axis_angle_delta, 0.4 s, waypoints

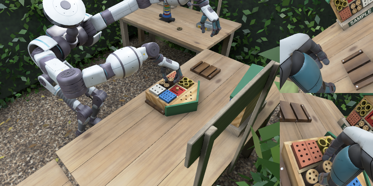R 850 67 109, 2 2 -100, 92 39 3, 32, tips 22 29 153, 30 82 155, 6 82 154. L 941 471 244, 0 0 -100, -95 30 0, 51, tips 21 -23 153, 30 -94 155, 6 -94 154. Camera 1230 -882 940, -40 62 -68, 87 49 -7

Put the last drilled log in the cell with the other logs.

right position: 0.0 0.0 0.0; gripper: 4.2; thumb: 0.0 -0.3 0.0; index: 0.0 0.8 -0.1; middle: 0.0 0.8 0.0
left position: 0.0 0.0 0.0; thumb: 0.0 0.0 0.0; middle: 0.0 0.0 0.0
